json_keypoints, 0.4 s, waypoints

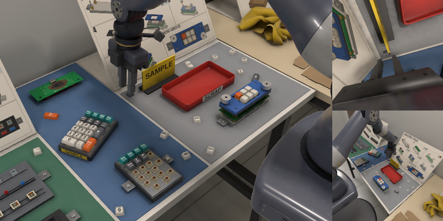R 612 47 839, 1 12 -99, -99 13 1, 28. Base. Camera -10 604 1477, 49 -57 -66, -76 -65 0
{"arm": {"points": [611.1, 32.4, 958.2, 636.1, 43.5, 838.9, 588.4, 49.7, 839.1]}, "base": [0.0, 0.0, 0.000]}

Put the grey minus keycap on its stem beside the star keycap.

{"arm": {"points": [611.2, 32.9, 941.2, 632.7, 45.1, 822.0, 591.5, 49.4, 822.2]}}
